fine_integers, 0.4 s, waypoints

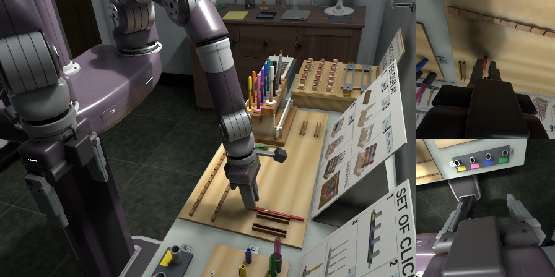R 251 -343 1094, 0 0 -100, 0 -100 0, 94. L 450 -31 841, 16 1 -99, 0 100 1, 18. Base. Camera 612 -634 1459, -33 76 -56, 93 35 -8
25116,-34280,109408,-31405,-7,28,9400,44999,-3092,84116,72,29791,88,1764,0,0,0

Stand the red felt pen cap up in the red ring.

25090,-34277,109410,-31416,-6,10,9400,44867,-3088,82307,62,29794,-27,1764,1,-11,-3
